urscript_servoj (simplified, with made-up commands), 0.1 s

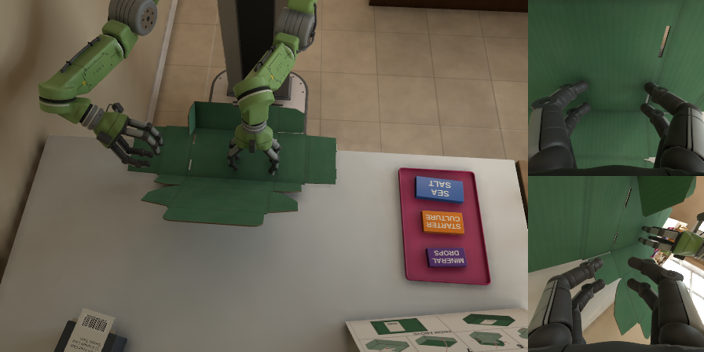R joints 22 23 29 47 99 -126 -70, 621 -196 942, 20 78 -59, -32 62 71, 34, tips 18 -25 147, 18 25 147, -18 25 147, -18 -25 147. L joints -15 25 10 79 45 -131 -28, 598 63 880, 18 -1 -98, 0 100 -1, 79, tips 19 48 146, 18 -47 146, -18 -48 147, -18 48 147. Torso joints 721. Base. Camera 1129 147 1932, -43 -5 -90, -9 100 -1
right: servoj([0.3763, 0.4066, 0.5026, 0.8224, 1.7351, -2.2076, -1.2183])
right: rq_move(185)
right: set_thumb([0.018, -0.025, 0.147])
right: set_index([0.018, 0.025, 0.147])
right: set_middle([-0.018, 0.025, 0.147])
right: set_ring([-0.018, -0.025, 0.147])
left: servoj([-0.2693, 0.4434, 0.1669, 1.3757, 0.7936, -2.2815, -0.4838])
left: rq_move(95)
left: set_thumb([0.019, 0.048, 0.146])
left: set_index([0.018, -0.047, 0.146])
left: set_middle([-0.018, -0.048, 0.147])
left: set_ring([-0.018, 0.048, 0.147])
set_torso([0.721])
set_base([0.000, 0.000, 0.0000])

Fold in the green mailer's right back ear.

right: servoj([0.3857, 0.4812, 0.4009, 0.8217, 1.6916, -2.1104, -1.4943])
left: servoj([-0.2753, 0.4397, 0.1472, 1.3701, 0.7563, -2.2426, -0.5059])
left: rq_move(72)
left: set_thumb([0.019, 0.051, 0.147])
left: set_index([0.018, -0.055, 0.147])
left: set_ring([-0.018, 0.047, 0.147])
set_base([0.000, 0.000, 0.0001])
